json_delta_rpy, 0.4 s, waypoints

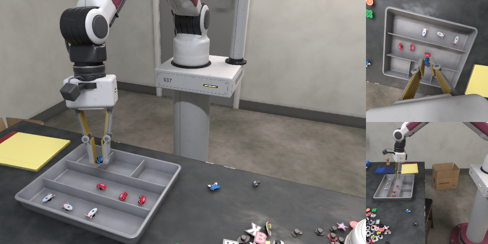R 685 16 91, 15 8 -99, 42 -91 0, 17. Camera 1122 386 466, -82 -31 -47, -36 93 1

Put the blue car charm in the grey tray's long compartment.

{"arm": {"position": {"x": 9.8, "y": -47.7, "z": -20.0}, "rotation": {"roll": -0.2, "pitch": -0.4, "yaw": -9.4}, "grip": 0.08}}
